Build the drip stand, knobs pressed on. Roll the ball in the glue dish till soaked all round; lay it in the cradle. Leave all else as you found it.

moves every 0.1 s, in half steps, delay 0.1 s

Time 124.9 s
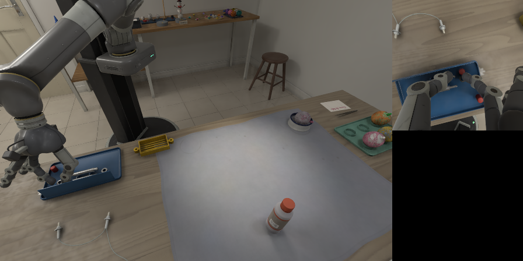C543 R388618326500595468400499498020t500477676i530624657m500520678r470623658e444516420

hold
hold
hold
R500510500
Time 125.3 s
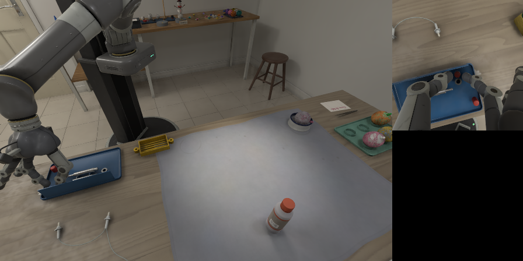C543 R386618325500595467400499499020t500477676i530624657m500520678r470623658e444516420

R500520500
R500522500
R500518500
R499514502
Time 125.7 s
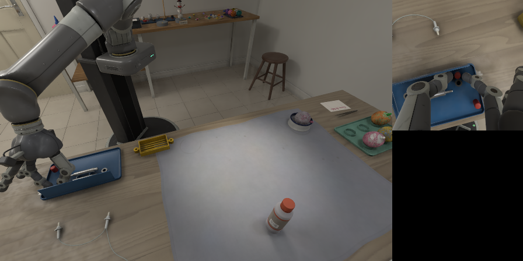C543 R386622325500595467400500499020t500477676i530624657m500520678r470623658e444518419

R500510500
hold
hold
R500500500t500505500m500496500
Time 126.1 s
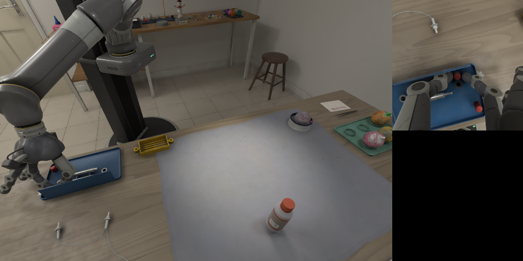C543 R386624325500594467400499499020t500477676i530624657m500520678r470623658e443519418

Rt500506500m500495500
Rm500495500
Rt500506500m500495500
Rt500504498i500499501m500494497r500501499
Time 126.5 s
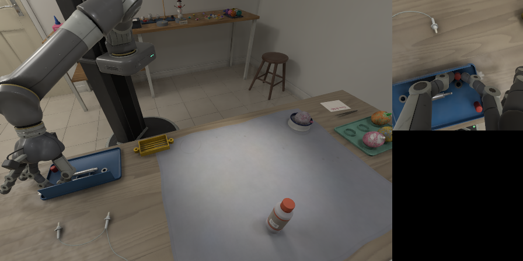C543 R386624325500594467400499499013t500481676i530624657m500517679r470623658e443519418

Rt500508496i500494505m500487494r500497502
Rt500511495i500493506m500481492r500493506
Ri500493506m500482492r500491507
Ri500492506m500482493r500493505
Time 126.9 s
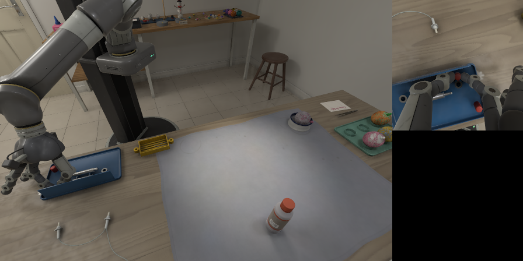C543 R386624325500594467400499499010t500482676i530619662m500516678r470617664e443519418

Ri500492506r500494504
Ri500492506r500493505
R500498500i500492505r500492505
R500488500
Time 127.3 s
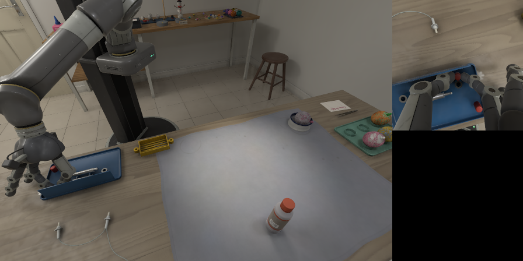C543 R386624325500594467400499499010t500482676i530611668m500516678r470609669e443519418

R499476504i500497502r500498501
R494468513500496500500i500495503r500498501
R488468523500492500500
R479480537500488500500i500498501r500497501
